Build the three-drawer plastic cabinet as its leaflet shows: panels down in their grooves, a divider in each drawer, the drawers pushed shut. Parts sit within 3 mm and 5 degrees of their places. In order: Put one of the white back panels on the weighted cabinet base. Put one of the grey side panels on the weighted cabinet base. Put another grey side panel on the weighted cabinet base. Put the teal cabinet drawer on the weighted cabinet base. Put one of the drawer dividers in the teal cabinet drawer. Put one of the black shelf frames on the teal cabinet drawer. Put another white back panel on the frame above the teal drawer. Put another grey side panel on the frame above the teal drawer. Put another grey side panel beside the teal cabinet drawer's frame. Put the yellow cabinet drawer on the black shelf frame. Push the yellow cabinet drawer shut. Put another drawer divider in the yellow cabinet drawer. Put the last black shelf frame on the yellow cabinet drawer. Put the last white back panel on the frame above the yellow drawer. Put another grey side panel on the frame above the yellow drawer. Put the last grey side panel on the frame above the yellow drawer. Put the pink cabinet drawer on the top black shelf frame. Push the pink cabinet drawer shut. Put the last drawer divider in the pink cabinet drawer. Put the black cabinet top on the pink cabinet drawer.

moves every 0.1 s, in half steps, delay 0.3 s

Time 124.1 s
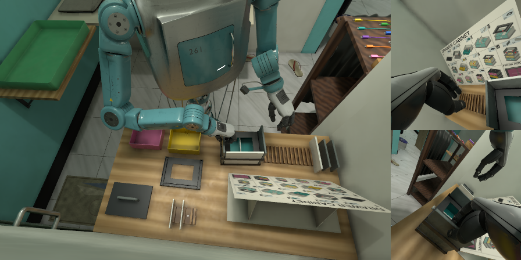C561 R518688341503600501600497497012t514533624i520560626m504560625e422650350 L565664346509599495438510578016t515469624i521438625m504438625e568658423

hold
R500488500 L518500500500498500500
R498476501 L538502501499494498500
R500468500 L559502503496488495500
R500466500500498500500t500498500i500502500m501502500 L571502504494482492500
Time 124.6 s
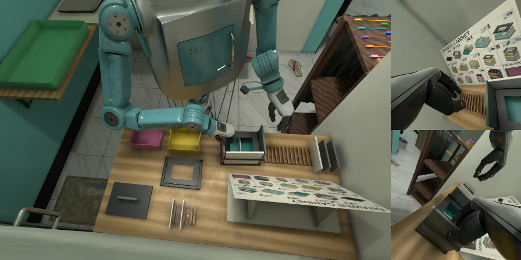C561 R518688341503600501600497497016t515531624i521562626m504562626e422650350 L565663346509599495438510578016t515469624i521438625m504438625e568658423

R497460499500490500500t500492500i500508500m501508500 L581506503493476490500
R490458498500482500500t500487500i500513500m500513500 L588510502490472489500
R480462496500474500500t500483500i500517500m500517500 L589512501493470490500e522494514
R473474495501468502500t500482500i500518500m500518500 L587510500494472492500e522492505
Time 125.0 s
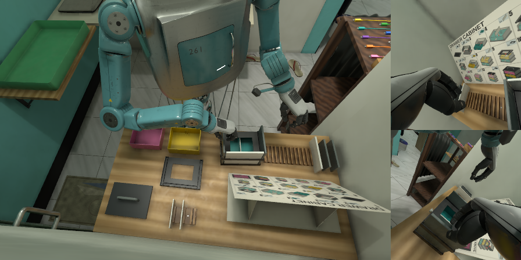C561 R517681341503600501600497498018t515530624i521563626m504563626e422649348 L578664346514599493431514571016t515469624i521438625m504438625e571658426

R468486493501464502500t500481500i500518500m500518500 L580506499495476494500e521494501
R467494491501464502500t500481500i500518500m500518500 L570506502495480494500
R466502490501464502500t500482500i500518499m500518500 L554502501497488495500
R466508490501462502500t500482497i500517497m500518498 L536502501
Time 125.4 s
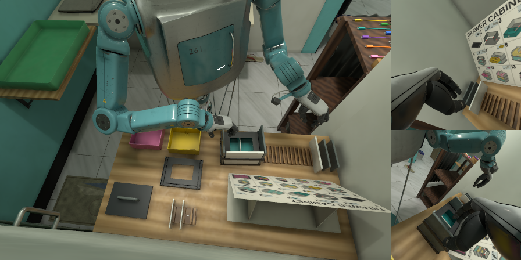C561 R513674340502600501598498518056t515512625i521583626m504583626e420644342 L597666346521597492419522555016t515469624i521438625m504438625e576656429

R469514486500462500500t500483493i500517493m500518494 L518502500500498500500
R470518483502462499500t500484492i500516491m500516492
R472520483502462499500t498488493i500514492m500512493 L500500500
R473524482503462501500t500493496i500511493
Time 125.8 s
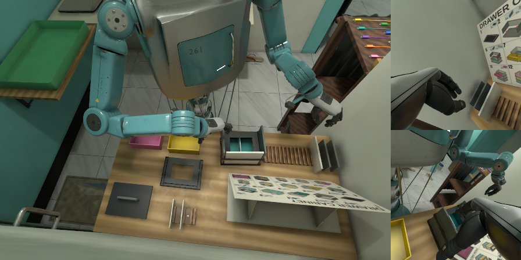C561 R506675338501600502590498545096t515489623i521606624m504605625e416639337 L608667346524597492416525548016t515469624i521438625m504438625e579655429

R475530481501462502500i500507495
R474532484500462500500i500505496
R471534492500464500500i500504496
R470534497500464500500i500503497
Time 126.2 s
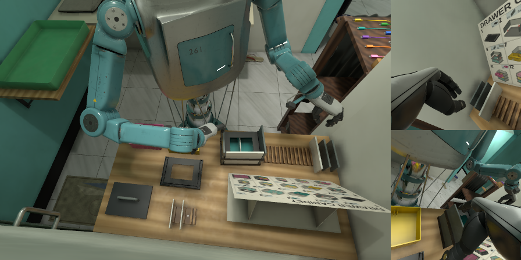C561 R500679335501600503574497567096t514475616i521617619m504619617e416636335 L608667346524597492416525548016t515469624i521438625m504438625e579655429

R464534508500462500500i500503497
R458532523500462500500i500503497
R451530541497464499500i501504497
R446528555496466500500i501504497
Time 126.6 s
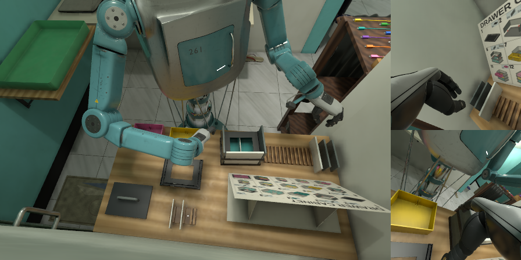C561 R494686333501600504553496585096t515475616i521618619m504620617e418636334 L608667346524597492416525548016t515469624i521438625m504438625e579655429

R451524555496470500500i501504497
R460520546497476499500i500504497
R471516536498482501500i500504497
R479514526498488501500i500504497
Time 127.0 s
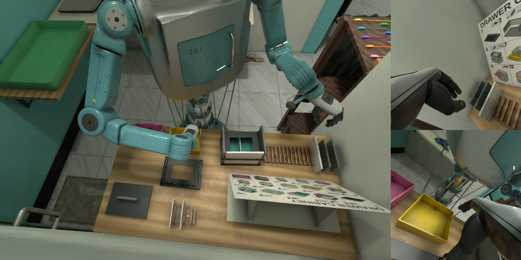C561 R483693342500600502529498596096t515475616i521618619m504620617e414636336 L608667346524597492416525548016t515469624i521438625m504438625e579655429

R484514521500490500500i500503497
R485514519500490500500i500503497
R488516517500490500500i500503497
R490520516500492500500i500504496
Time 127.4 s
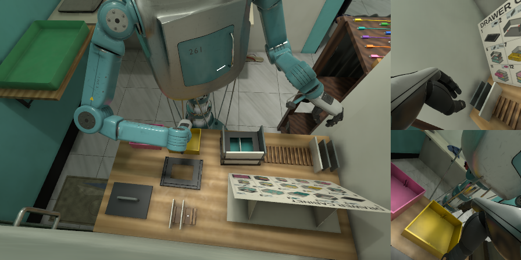C561 R477696349500600500517500599096t515475616i521618619m504620617e410636339 L608667346524597492416525548016t515469624i521438625m504438625e579655429

R494522510500494500500i500504496
R497522504498496501500i500504496
R498514501i501503497
R501506502500498500500i501503497
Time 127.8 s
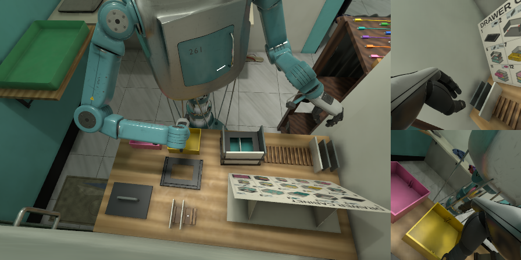C561 R475700353500600500511500599096t515475616i521618619m504620617e409637340 L608667346524597492416525548016t515469624i521438625m504438625e579655429

Ri501503497
R500500500i500504497
Ri500504497
Ri500504497
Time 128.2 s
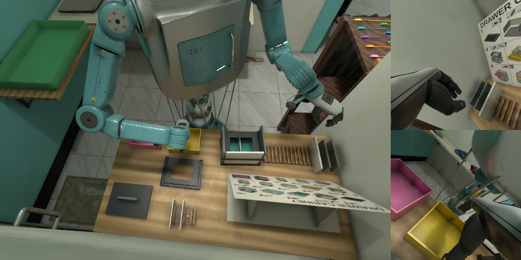C561 R475702353500600500509500600096t515475616i521618619m504620617e409638341 L608667346524597492416525548016t515469624i521438625m504438625e579655429

Ri500504497
Ri500504497
Ri500504497
Ri500503497
Ri500503497
Ri500503497
Ri500504497
Ri501504496
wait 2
R500516500i500499499
R499530498501502502500t500502501i500493504m500497502
R497534499t500505503m500495503
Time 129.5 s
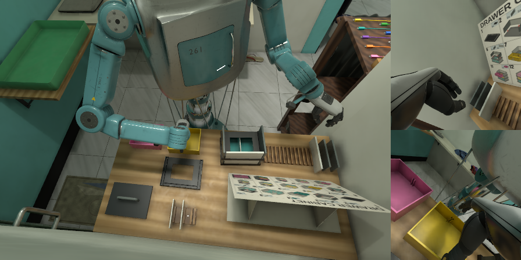C561 R475702353500600500509500600096t515475616i521620617m504620617e409638341 L608667346524597492416525548016t515469624i521438625m504438625e579655429

R498528501m500495504
R501516502i500495503m500495503
Ri500496503m500495503
Rt500502501i500496503m500494503
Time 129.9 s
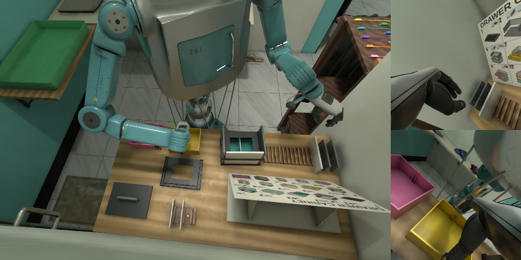C561 R474707353499600500510500600096t515476616i521616618m504618619e410640342 L608667346524597492416525548016t515469624i521438625m504438625e579655429

Rt500502501i500495503m500495503
Ri500494503m500495503
Rt500504502i500498501m500495502
R499500498t501500500m500494501
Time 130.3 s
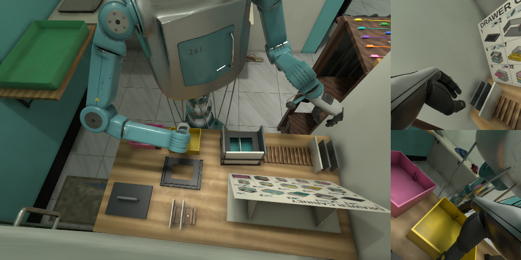C561 R474709353499600500510500600096t515480619i521611622m504611623e411640342 L608667346524597492416525548016t515469624i521438625m504438625e579655429

Rm500494500
Rt500502501i500495502m500499500
Rt499510503i499491503m500499500
Rt499517505i499488504m500497501
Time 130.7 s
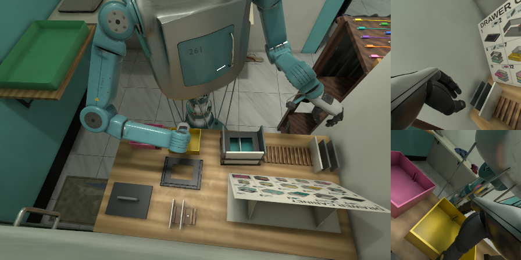C561 R474709353499600501510500600096t515481620i522610623m504607625e411640342 L608667346524597492416525548016t515469624i521438625m504438625e579655429

Rt499521505i499485504m500494501
Rt499518504m500492501
hold
hold
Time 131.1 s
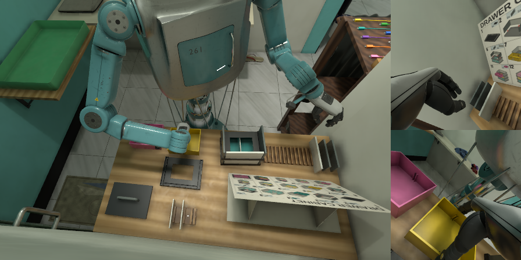C561 R474709353499600500510500600096t515483621i521609623m504607625e411640342 L608667346524597492416525548016t515469624i521438625m504438625e579655429

R501490502
R500478500
R500472500
R500470500
R503472496502498499500
R503472492
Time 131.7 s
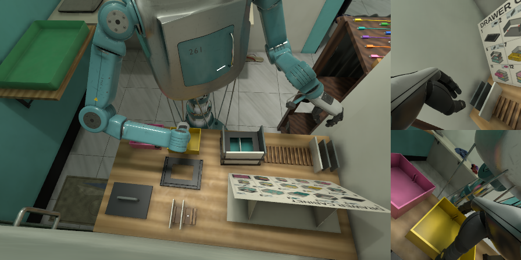C561 R474707353499600500510500600096t515484621i521608623m504607625e410639342 L608667346524597492416525548016t515469624i521438625m504438625e579655429

R506474488500498500500
R506476486
R508478485500498500500
R510478484500498500500
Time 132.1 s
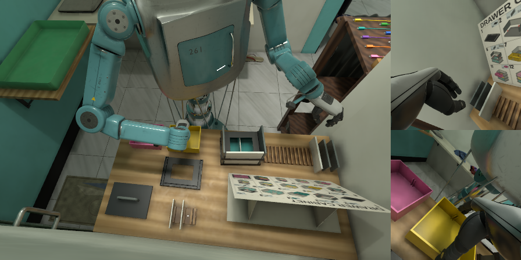C561 R475701352500600501509499600096t515484621i521608623m504607625e409638340 L608667346524597492416525548016t515469624i521438625m504438625e579655429

R510480484
R510480484500498500500
R513476481
R519472475498498501500
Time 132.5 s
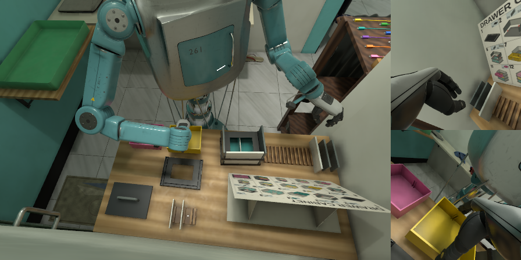C561 R476696349500600500507500600096t515484621i521608623m504607625e411636338 L608667346524597492416525548016t515469624i521438625m504438625e579655429

R529458468498496501500
R540442463499496498500t498516504i500485505m500491502
R553426468
R563418479499498498500
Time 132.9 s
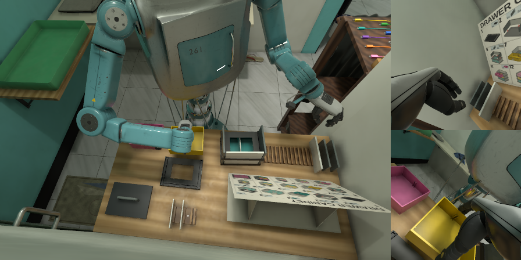C561 R479691345500600500506500600096t515484621i521608623m504607625e414635335 L608667346524597492416525548016t515469624i521438625m504438625e579655429

R569420491499500498500
R572428503e567474468
R582438514502502499500t501518504m500493501e576468468
R595448521e590472479
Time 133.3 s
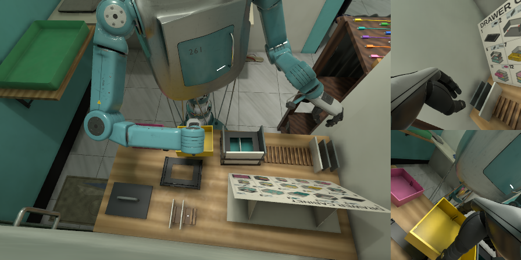C561 R490677338501600499504501600096t514482621i522608623m504606626e424632329 L608667346524597492416525548016t515469624i521438625m504438625e579655429

R602464528
R606480531500500500500
R604498532e601476507
R599512530501500502500e595474512
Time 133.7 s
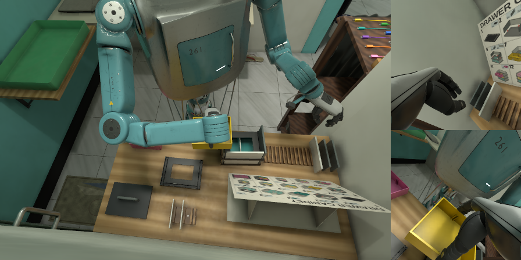C561 R507663340501600500505500600096t515483621i522609623m504606626e441627323 L608667346524597492416525548016t515469624i521438625m504438625e579655429

R578526524
R555538518500500500500
R529542508t499515503m500491501
R511538504
